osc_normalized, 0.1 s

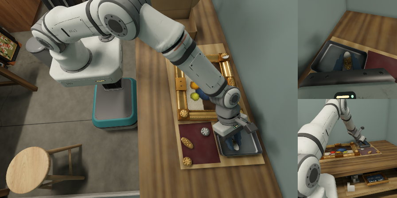R 517 661 36, 63 31 -71, 43 -90 -1, 25. Base. Camera 541 362 617, -39 -2 -92, 7 100 -6

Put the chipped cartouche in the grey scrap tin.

[0.001, -0.002, -0.013, 0.000, 0.000, 0.000, 1.00, 0.000, 0.000, 0.000]
